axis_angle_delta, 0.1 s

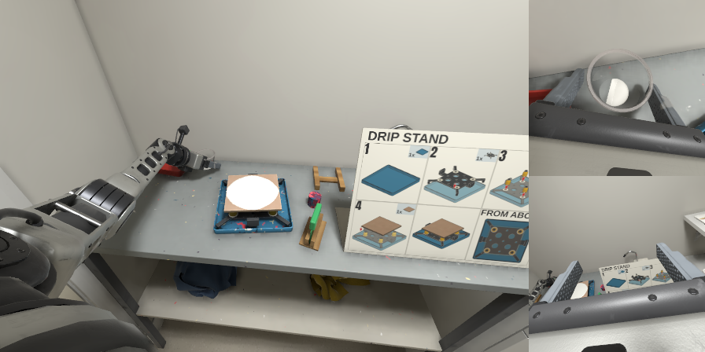R 397 -179 585, 86 48 -19, 49 -87 0, 110. L 583 605 23, 78 2 -62, 3 -100 0, 92. Base. Head 33 38. Camera 112 47 500, 66 43 -61, 55 -84 0

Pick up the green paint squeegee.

right position: 0.0 0.0 0.0
left position: -0.4 0.1 0.4; rotation: -0.46 0.89 -0.04 0.1
base: 0.0 0.0 0.0
head: -0.1 -0.1
